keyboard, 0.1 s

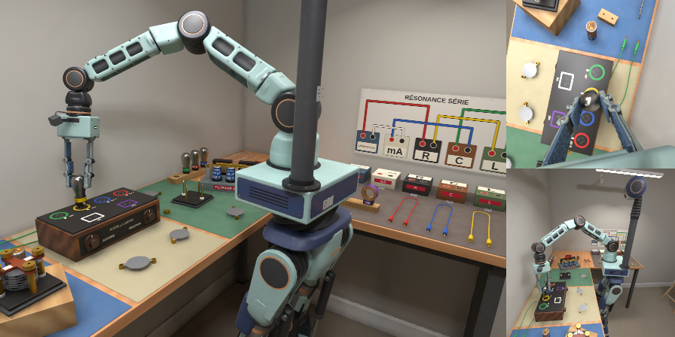R -488 367 1007, -2 98 -21, -100 -1 7, 39. Base. Camera 536, 1 30 95, 100 -3 0

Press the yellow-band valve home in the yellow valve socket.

> x11
